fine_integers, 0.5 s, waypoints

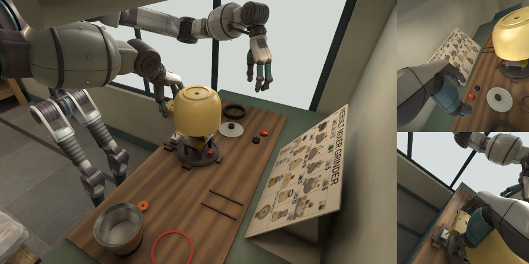R 587 44 195, 7 0 -100, 0 100 0, 59, tips 22 19 153, 34 98 155, 9 98 155. L 808 308 235, 0 0 -100, -72 70 0, 67, tips 21 -14 153, 33 -101 155, 9 -102 155. Base. Camera 1026 -508 629, -40 67 -62, 87 50 -2
58666,4423,19483,66,30681,72,5898,2184,1874,15331,3450,9793,15472,906,9831,15489,80849,30824,23517,-12236,28931,-15,6680,2139,-1417,15347,3344,-10116,15474,913,-10160,15463,0,0,0

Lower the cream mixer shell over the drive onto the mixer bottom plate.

58755,4393,11299,62,30544,15,4450,2638,6922,13702,3178,6964,14871,786,7249,14714,80856,30807,23482,-12235,28933,-10,6681,2143,-1429,15349,3351,-10067,15460,916,-10153,15468,-2,0,-1
